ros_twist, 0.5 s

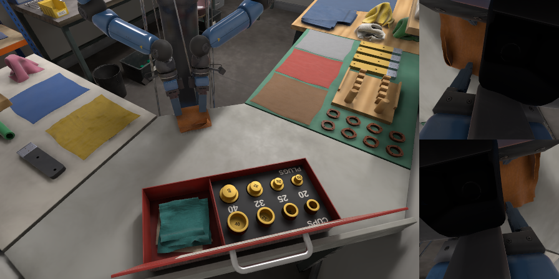R 265 -30 12, 31 13 -94, 94 12 33, 72. L 255 66 11, 34 -5 -94, -94 -11 -33, 72. Base. Camera 947 58 625, -64 4 -77, 8 100 -2

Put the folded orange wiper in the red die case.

right_twist: {linear: {x: 0.046, y: 0.003, z: 0.006}, angular: {x: 0.00, y: 0.00, z: 0.00}}
right_gripper: {position: 0.053}
left_twist: {linear: {x: 0.047, y: 0.001, z: 0.008}, angular: {x: 0.01, y: 0.01, z: 0.00}}
left_gripper: {position: 0.054}
cmd_vel: {linear: {x: 0.000, y: 0.000}, angular: {z: 0.000}}
